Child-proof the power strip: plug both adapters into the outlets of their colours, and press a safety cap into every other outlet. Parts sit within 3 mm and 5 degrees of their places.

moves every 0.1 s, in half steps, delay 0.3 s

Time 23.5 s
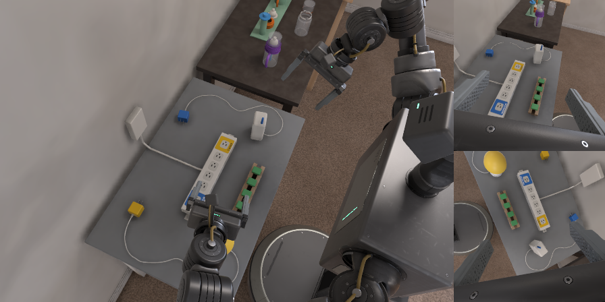C562 R549673389453587486422466552110e610620453 L499692326516551585596510475110e484690215

hold
R500494500 L500494500
R500480500e500482500 L500480500e500482500
R500462500e500464500 L500462500e500464500
R500450500e500452500 L500450500e500452500
R502450499e502452499 L502450499e498450501
R502456499e500454500 L502456499e500454500
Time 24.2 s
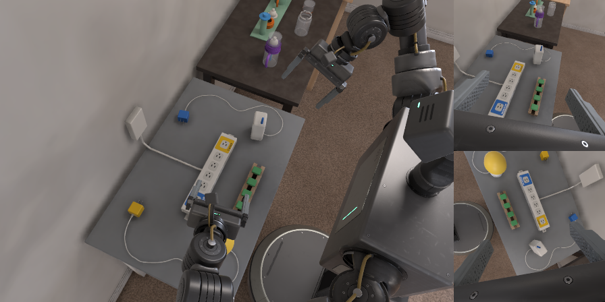C562 R549670389453587486422466552110e610619453 L499690326516551585596510475110e484689215

R500470500e496464502 L500470500e503466497
hold
hold
hold
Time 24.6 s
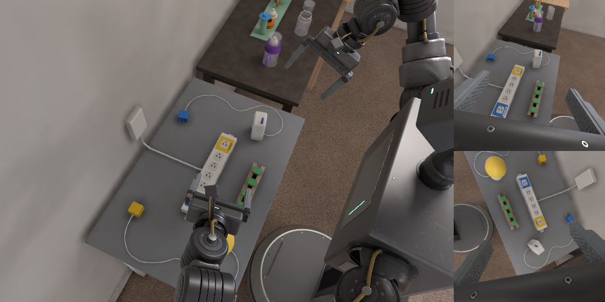C562 R549661389453587486422466552110e610610453 L499680325516551584596510475110e484679215

hold
hold
hold
B506500492
B517500476
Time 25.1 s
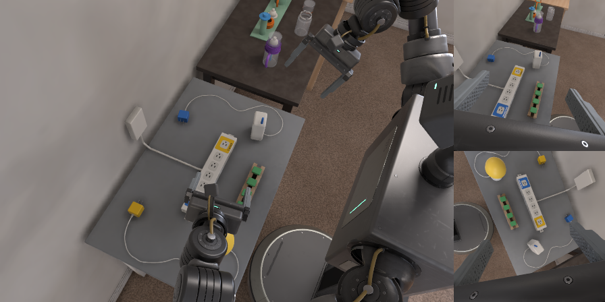C562 R549660389453587486422466552110e610607453 L499680326516551585596510475110e484677215

R497502503 B530499457
R492504511 L493504512 B539498443
R492504515 B544498438
R499502510 B543498441
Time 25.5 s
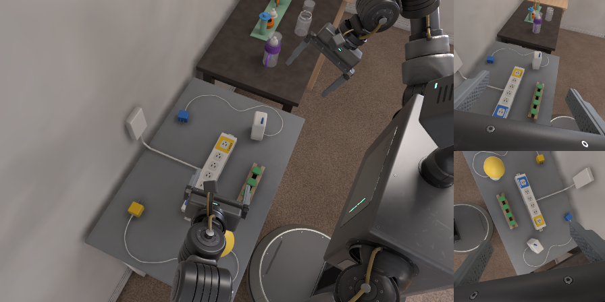C562 R550659392452587489424465555110e613607456 L497679331519551584595511472110e473677226

B537498449
B524499464
R507496489 B512500485
R504496489 L504496486 B511500499
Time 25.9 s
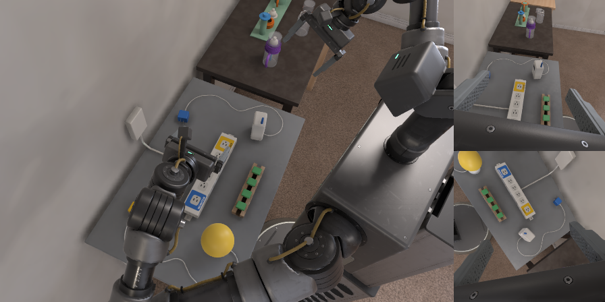C562 R548660411451587495433466566110e621607462 L487680359532551580590510457110e451677253

B524500502
B539500501
B547500501
B545500501
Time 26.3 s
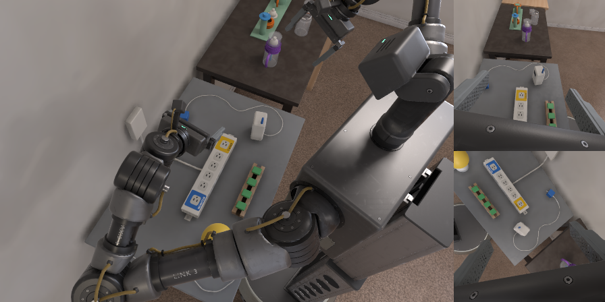C562 R550660418451587499438466570110e624607465 L485679370537551577587510451110e441677267

B534500501
B516500501
B505500508
B503500523
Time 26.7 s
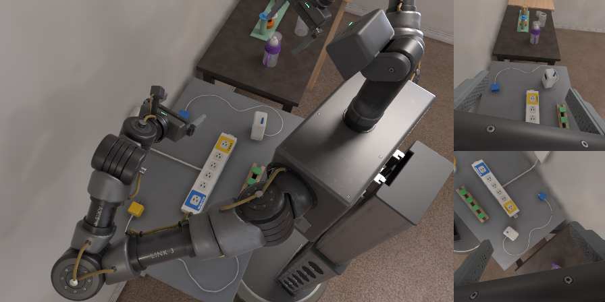C562 R534660431451587498437466570110e611607477 L470680383537551577587510452110e429677278

R516494482 B506500541
L496500501 B510500556
L478510514 B513501565
L479510511 B514501568
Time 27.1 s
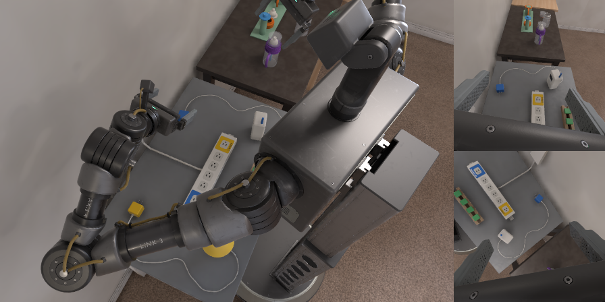C562 R530660432451587497436466568110e604607481 L467680382535551578588510454110e427677277

B513500566
B511500556
B508500543
B505500527
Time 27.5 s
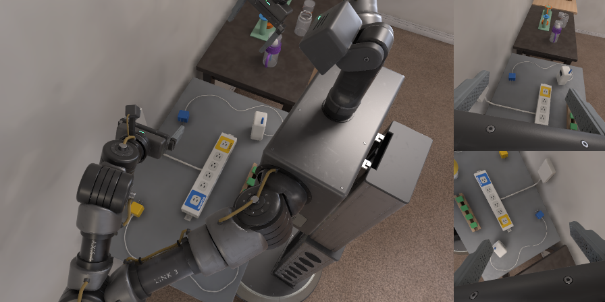C562 R506661426453587487423467554110e566607488 L454681364519551584596509473110e440677250

hold
R497504510 L497502510
hold
hold
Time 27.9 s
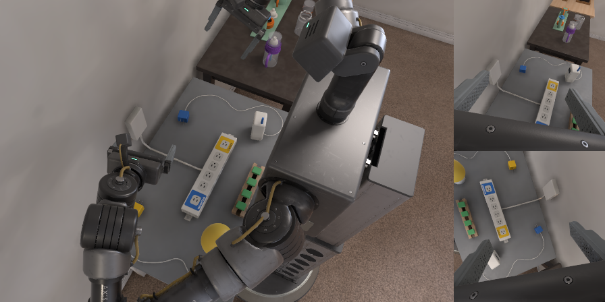C562 R498659418454587483418466545110e552607488 L453679351509551586598510483110e447677240

L503498497
hold
hold
hold
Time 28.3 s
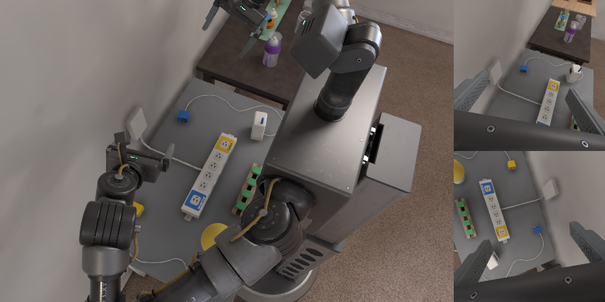C562 R497660419454587482418466546110e552607488 L452680352509551586598510483110e446677241

hold
hold
hold
L495516498498492490497
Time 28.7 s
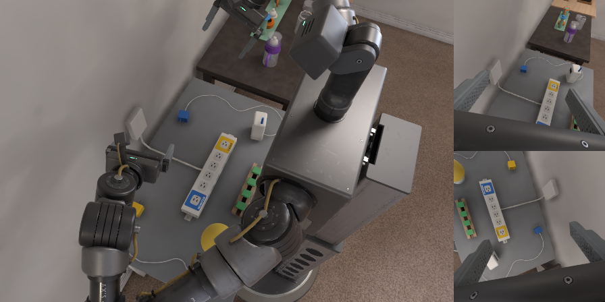C562 R497660419454587482418466546110e552607488 L452680352509551586598510483110e446677241

L487532498496484478492
L482554496493472464500
L476566494491466457493
L476574492490462450500
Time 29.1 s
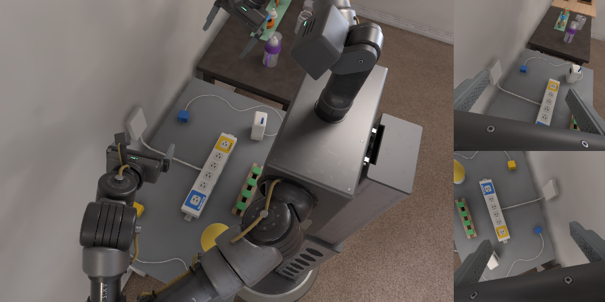C562 R497660419454587482418466546110e552607488 L451681352509551585599506486110e447679240

L474578492490458448495
L474580492490456448500
L471580491490458448495
L473580491490458448500
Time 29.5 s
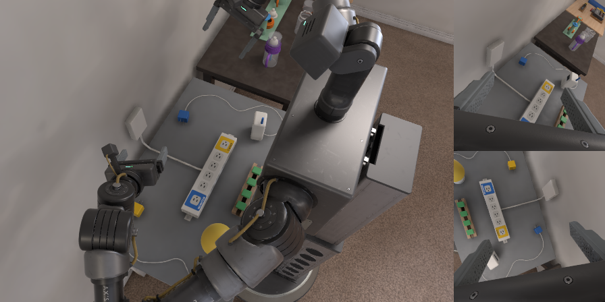C562 R497660419454587482418466546110e552607488 L448692351506554584598480506096e450683238

L473580491490458448494
L476580492490458448500
L476580492490458448495
L476580492488456449500
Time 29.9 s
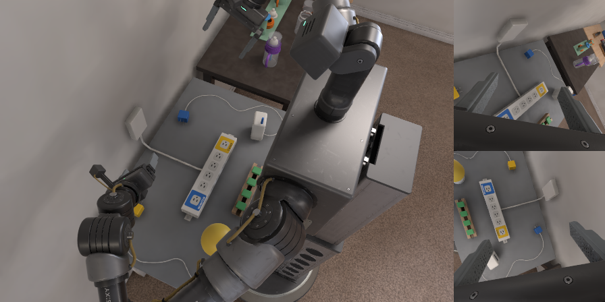C562 R497660419454587482418466546110e552607488 L442709349502558581579449535086e453689237

L475580490488458449494
L477580489490458448500
L478580491490458448496
L478580491490458450500
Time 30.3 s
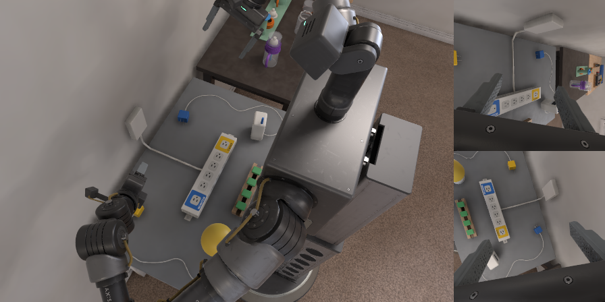C562 R497660419454587482418466546110e552607488 L437726348500564577537429560069e455697238

L477582489488456449500
L479582490488456449500
L479582490490458448500
L479580490490458448500
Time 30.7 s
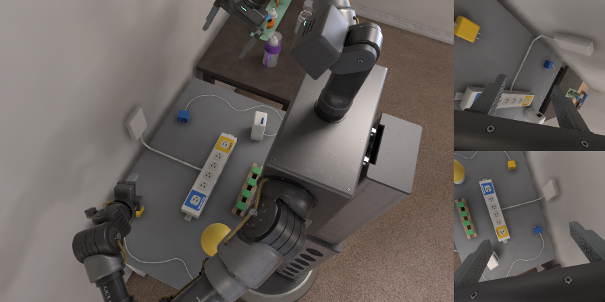C562 R497660419454587482418466546110e552607488 L432740346502568573498427568065e456701240

L477582489490456448500
L479582490490458448500
L481584490490458448500
L482578492489460453500
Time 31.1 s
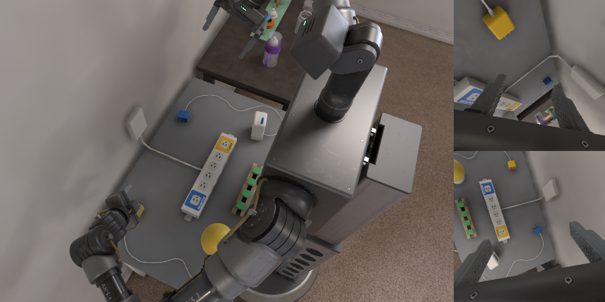C562 R497660419454587482418466546110e552607488 L428757344507572569454441566065e457707245

L483568494489464457500
L486552497492474467500
L490534497494482479500
L495518498497490491500
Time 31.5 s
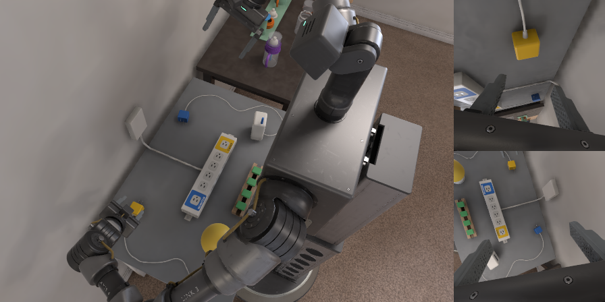C562 R497660419454587482418466546110e552607488 L424773342513573567420467551065e457713251

L499506498
hold
L502500499500500500500
L500500500
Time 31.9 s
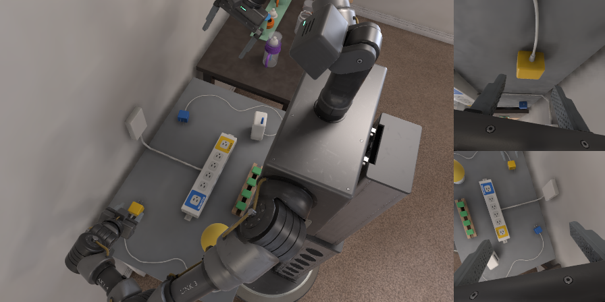C562 R497660419454587482418466546110e552607488 L422781341516574566410484540065e456716257

hold
L502502506499500496500
L505510513496500489500
L506524521493500481500
L506542528490500478500
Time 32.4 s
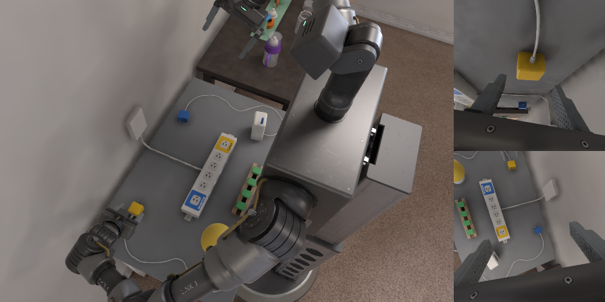C562 R497660419454587482418466546110e552607488 L422781341516574566409484540065e456716257

L506552523491500482500
L502548512
L501532502
L501516497
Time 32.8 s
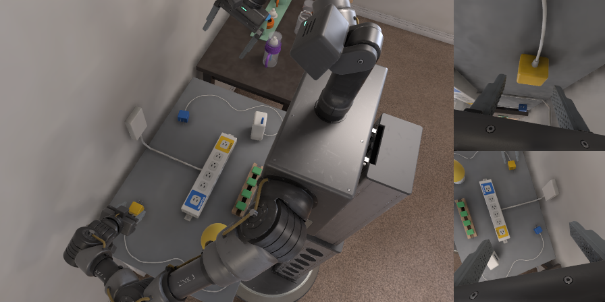C562 R497660419454587482418466546110e552607488 L423786345524574563408496540065e452717265

hold
hold
L501500502500500500460
L500500500500500500460
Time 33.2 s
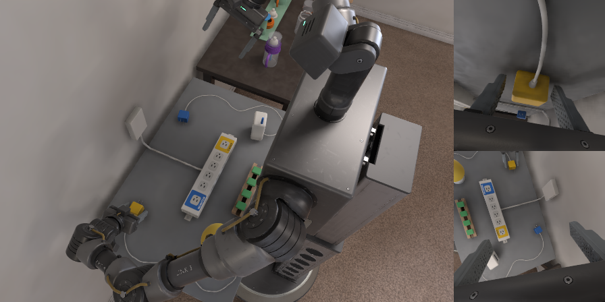C562 R497660419454587482418466546110e552607488 L424793346527574562408500540065e451718271

L500498500500500500460
L500498500500500500460
L500498500500500500490
L500500500500500500490
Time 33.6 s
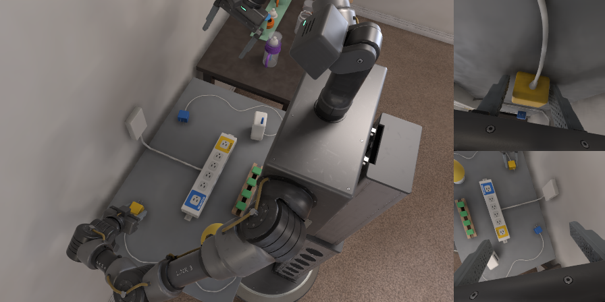C562 R497660419454587482418466546110e552607488 L424793346527574562408500540048e451718271

L500500500500500500490
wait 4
L506474504503502501500
L515452512506508504500
L541444530516522515500
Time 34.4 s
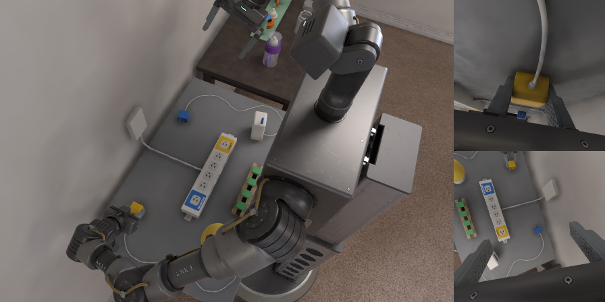C562 R497660419454587482418466546110e552607488 L424793346527574562408500540041e451718271

L567456550526536525500
L579466565531544533500
L571474568531546538500
L566478570528548543500
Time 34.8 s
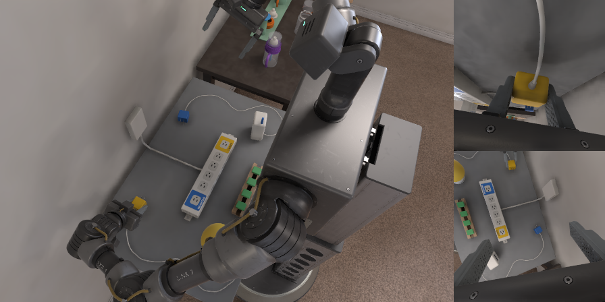C562 R497660419454587482418466546110e552607488 L431784352529571565415487551041e453719266

L556480567527546545500
L553484564525546546500
L550486563525544546500
L545488560523544547500
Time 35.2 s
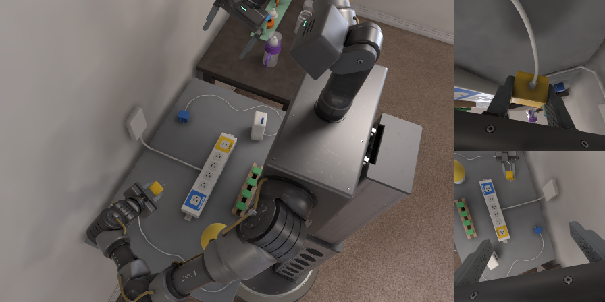C562 R497660419454587482418466546110e552607488 L443780363531567568438459567041e456721267

L543490559523544547500
L540490558522546548500
L539492556522546548500
L536492553522546549500
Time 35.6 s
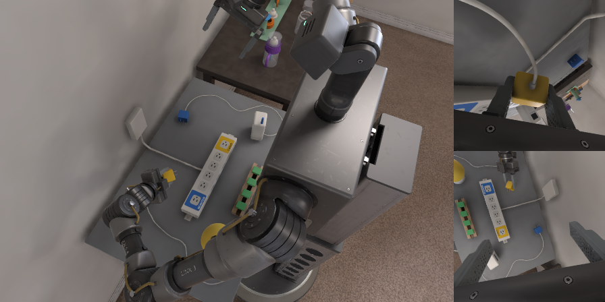C562 R497660419454587482418466546110e552607488 L452777376531565570478434572041e456724271

L536494551522544548500
L532494548520544548500
L534496547520546548500
L533496545520544548500
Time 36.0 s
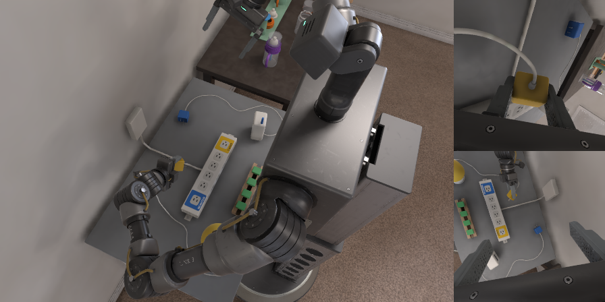C562 R497660419454587482418466546110e552607488 L460776387532565569523424560041e455724279

L533496543522544548500
L532496542522546548500
L531498538520546548500
L530498536520546548500
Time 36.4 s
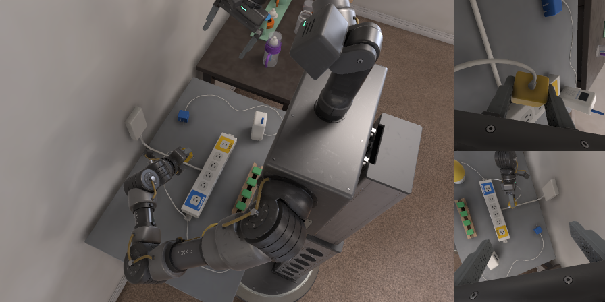C562 R497660419454587482418466546110e552607488 L467775397531566569567434533041e453724289

L529498534522546548500
L531498531522546548500
L531502527520544548500
L528500524520542544500
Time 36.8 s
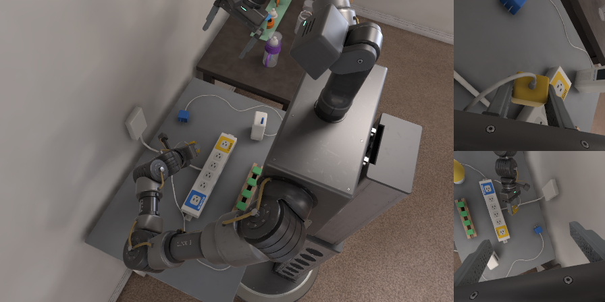C562 R497660419454587482418466546110e552607488 L473775405531567568591458500041e452722296

L526502518519538540500
L519500512513528531500
L514500510510520522500
L506500504504510511500
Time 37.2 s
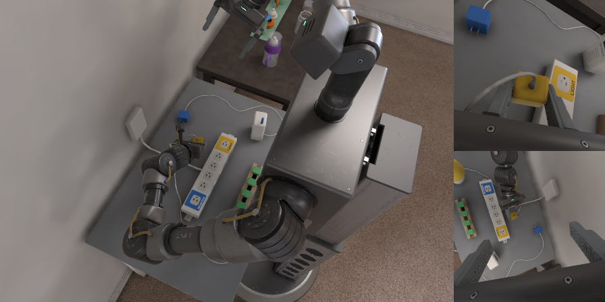C562 R497660419454587482418466546110e552607488 L478775409531567568595485472041e451721300

hold
hold
L500500500500500500500
hold
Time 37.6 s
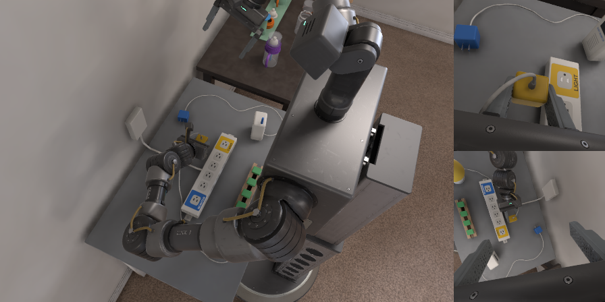C562 R497660419454587482418466546110e552607488 L480775411530567568592500460041e451721302

L511500502
L532502505
L557506511501500502500
L578508516
L585510516503502501500
L580508516503502501500
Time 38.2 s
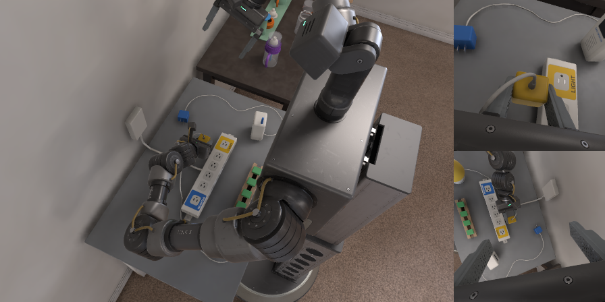C562 R497660419454587482418466546110e552607488 L484775411530567568592500460041e451722303

L559510510
L534510507
L516514503
L504518501
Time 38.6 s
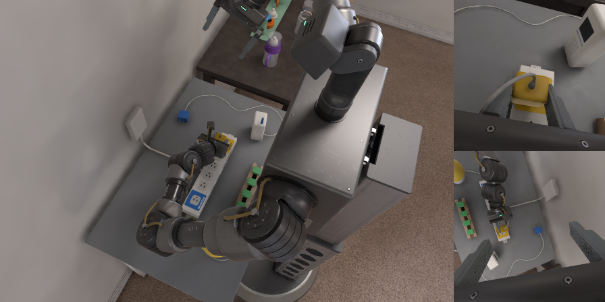C562 R497660419454587482418466546110e552607488 L501778415529567569591502459041e459728308

L500516500
hold
hold
hold
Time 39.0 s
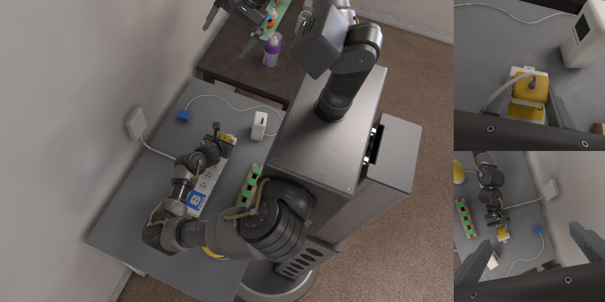C562 R497660419454587482418466546110e552607488 L503780415530566569591501459041e460730308

L500518500
L500528500
L500536500
L500536500
L500540500
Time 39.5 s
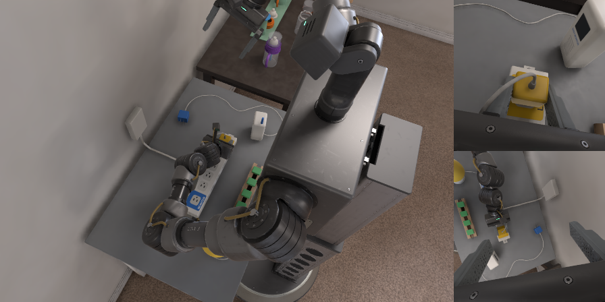C562 R497660419454587482418466546110e552607488 L503781415530566569591501459041e461730308

L500542500494500502500
hold
L500532500
L500524500
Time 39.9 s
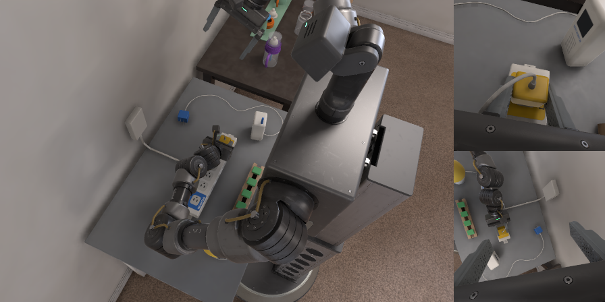C562 R497660418454587483418465545110e552607488 L503783415530565570591502460041e462731307

L500514500
L500504500
L500496500
L499494498
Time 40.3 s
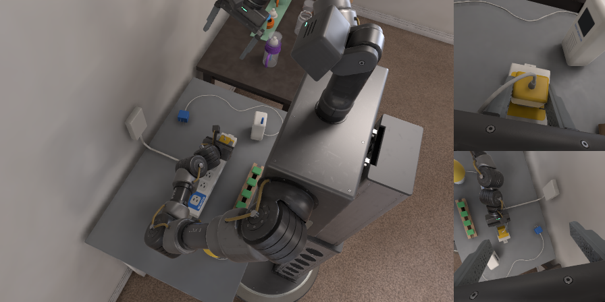C562 R497660419454587483418466546110e552607488 L503783415530565570591502459041e462731308

hold
L499494498
hold
hold
